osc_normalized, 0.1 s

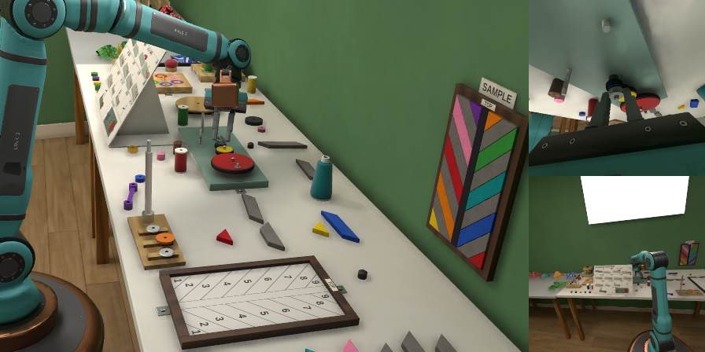R 628 -89 65, -35 -40 -85, 76 -65 0, 24. Base. Camera -290 -1436 690, 57 71 -41, 80 -59 8

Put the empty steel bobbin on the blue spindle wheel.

[0.000, 0.000, 0.000, 0.000, 0.000, 0.000, 1.00, 0.000, 0.000, 0.000]
